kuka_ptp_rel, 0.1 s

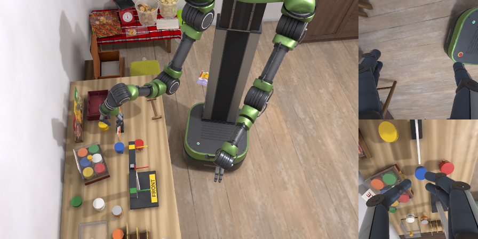R joints 35 28 99 -25 -95 -146, 514 -577 214, 1 3 -100, -21 98 2, 24, tips 0 -21 146, 12 20 147, -12 20 146. L joints -23 42 36 16 -114 25, 566 -19 -14, 0 0 -100, -100 0 0, 126, tips 0 75 145, 12 -74 147, -12 -74 147. Torso joints 595. Base. Camera 1348 -169 1561, -56 -5 -83, -13 99 3

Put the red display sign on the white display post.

R: PTP_REL {A1 1.52, A2 -2.41, A3 1.60, A4 0.63, A5 1.20, A6 -1.04}
R: GRIP(24.4)
L: PTP_REL {A1 0.01, A2 0.04, A3 -0.08, A4 -0.01, A5 0.04, A6 -0.02}
